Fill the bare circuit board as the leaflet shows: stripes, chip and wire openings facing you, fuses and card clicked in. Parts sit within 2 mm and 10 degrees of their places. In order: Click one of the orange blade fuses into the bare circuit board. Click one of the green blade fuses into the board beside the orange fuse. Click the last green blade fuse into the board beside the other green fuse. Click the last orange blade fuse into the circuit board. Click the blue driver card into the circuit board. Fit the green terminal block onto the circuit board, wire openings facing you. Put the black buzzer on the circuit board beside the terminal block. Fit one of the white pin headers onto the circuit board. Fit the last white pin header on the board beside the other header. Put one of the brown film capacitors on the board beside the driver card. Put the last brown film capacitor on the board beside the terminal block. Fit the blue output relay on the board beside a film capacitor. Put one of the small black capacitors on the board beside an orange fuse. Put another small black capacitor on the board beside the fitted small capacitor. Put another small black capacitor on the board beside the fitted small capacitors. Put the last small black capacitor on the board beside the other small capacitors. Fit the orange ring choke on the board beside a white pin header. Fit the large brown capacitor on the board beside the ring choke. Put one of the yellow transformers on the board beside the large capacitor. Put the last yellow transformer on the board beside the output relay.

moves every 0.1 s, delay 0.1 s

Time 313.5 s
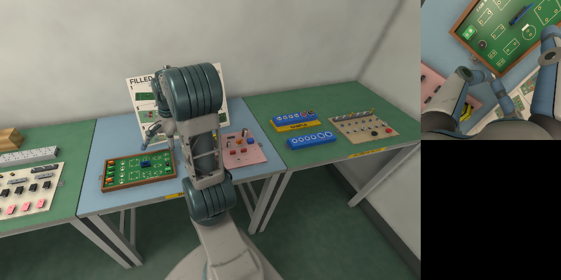C545 R457651392494600498475500597004t500488658i607500651m500512658r393500651e491552335 E463545

R487520501
R496516500
R499510500
hold
R501501500
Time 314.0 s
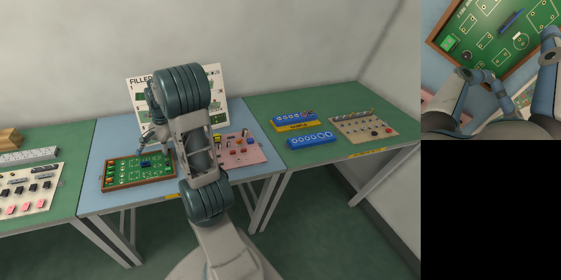C545 R451658392493600498475500597004t500488658i607500651m500512658r393500651e485555340 E463545

hold
hold
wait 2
R500501501
R500502501
R500503500
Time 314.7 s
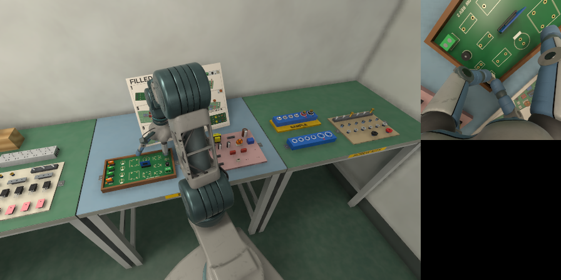C545 R452659393493600499475500597004t500488658i607500651m500512658r393500651e485555340 E463545

R501503500
R500504500
R500503500
hold
Rt500505498m500490495
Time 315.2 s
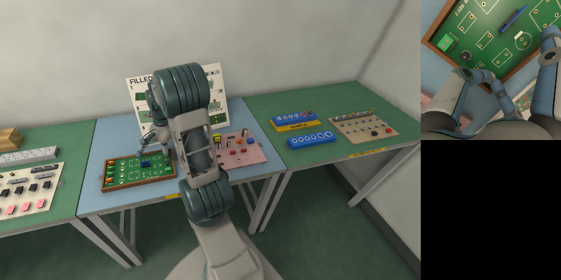C545 R452660393493600499475500597004t500488658i607500651m500512658r393500651e485555341 E463545

hold
hold
Rt500503499m500495498
Rt500500499m500501500
Rt500498500m500502500
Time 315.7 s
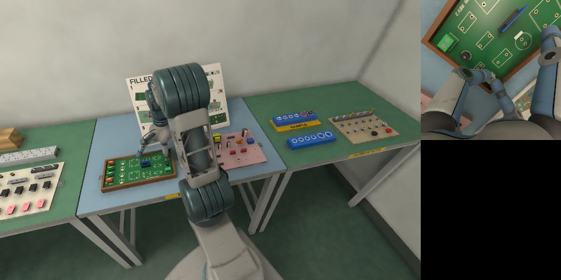C545 R452660393493600499475500597005t500488659i607500651m500512659r393500651e485555341 E463545

Rt500496500m500504500
Rt500496500m500505500
hold
Rm500505500
hold
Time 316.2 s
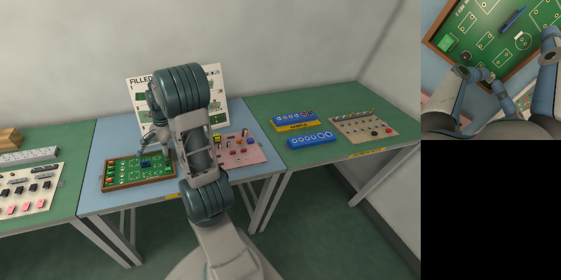C545 R452660393493600499475500597013t500483658i607500651m500515658r393500651e485555341 E463545

R500498500m500505501
R500492500
R502486500500498500500m500504502
R506481499500494500500i506500496m500499500r494500496
R513480499500490500500t500497499i511500492m500501499r490500493
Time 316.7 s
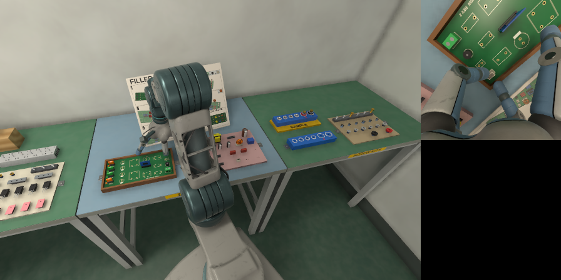C545 R452656392493600499473500596018t500483658i607500651m500520659r393500650e486555339 E463545

R521483498501486500500i513500491m500500499r487500491
R528487497501483499500i511500492r489500492
R534491496501482499500i507500494r492500494
R536494496501482499500i504500496r495500496
R536497496501482499500
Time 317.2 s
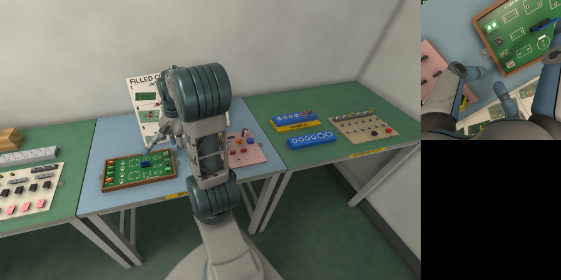C545 R466649391494600499447498585020t500480657i622500640m500520658r378500640e494552333 E463545

R536498496501481498500
R536499496501481498500
R536499496501482499500
R536500496501482499500
R536500496501481499500
